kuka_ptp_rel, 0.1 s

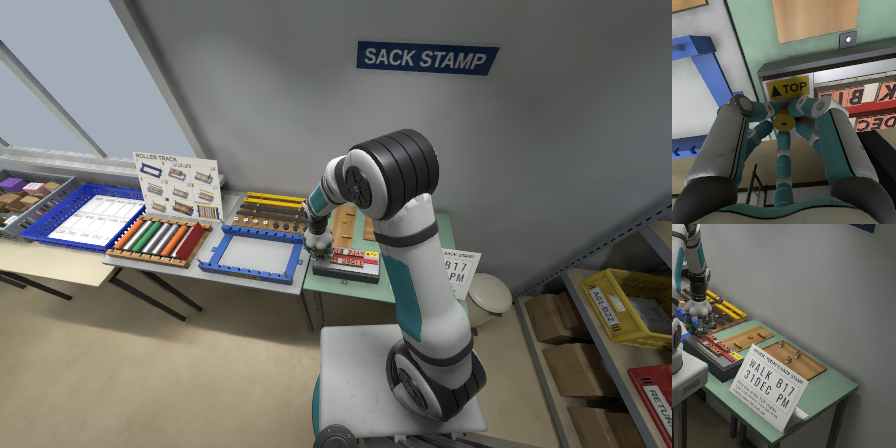R joints -28 32 114 0 35 -166, 483 230 95, 0 0 -100, -97 -26 0, 30, tips 0 -23 146, 21 -7 146, 14 19 146, -13 18 146, -22 -7 147. Torso joints 731. Base. Camera 18 186 851, 62 -2 -78, -3 -100 0

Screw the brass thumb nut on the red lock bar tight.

PTP_REL {A1 0.01, A2 0.02, A3 -0.03, A4 0.02, A5 0.05, A6 4.25}
GRIP(22.3)
SET_thumb({thumb_x 0.0, thumb_y 2.3, thumb_z 0.0})
SET_index({index_x -1.3, index_y 0.7, index_z 0.2})
SET_middle({middle_x -1.3, middle_y -1.1, middle_z 0.1})
SET_ring({ring_x 1.5, ring_y -1.9, ring_z 0.0})
SET_little({little_x 1.8, little_y 0.2, little_z 0.1})
